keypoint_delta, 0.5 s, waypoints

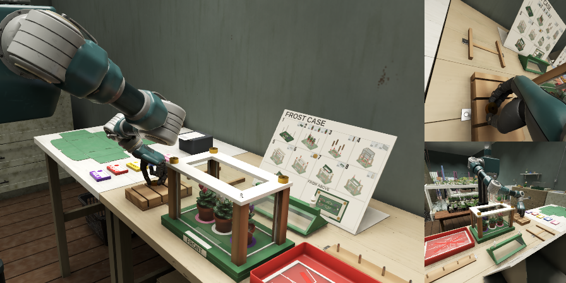R -190 516 1170, 1 100 0, 99 -1 11, 18, tips 15 29 124, 24 63 126, 6 62 125, -10 40 62, -21 39 56. Base. Camera 565, 0 30 95, 100 -1 0

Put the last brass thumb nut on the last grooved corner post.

R500435500514499501484500497t501513497i499493498m500496498r500500497l500501496 B500500500
